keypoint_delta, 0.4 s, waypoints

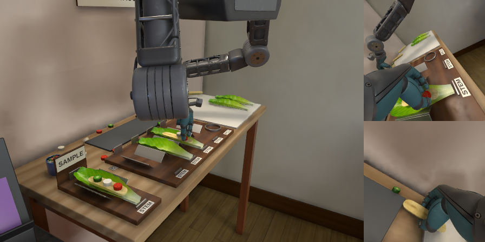R -117 457 1311, -1 100 0, -80 -1 60, 27, tips 15 27 123, 23 70 125, 6 68 125, -10 40 63. L 21 424 940, 0 100 0, -26 0 -97, 21, tips 15 -28 125, 24 -64 126, 6 -63 126, -10 -42 59. Base. Camera 479, 1 37 93, 100 -2 0

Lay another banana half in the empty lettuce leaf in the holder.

R500499500487501510512501491t500505500i499495500m500496500r500501496 L500495500497500490503500510t500504500i500494500m500493500r500501506 B500500500
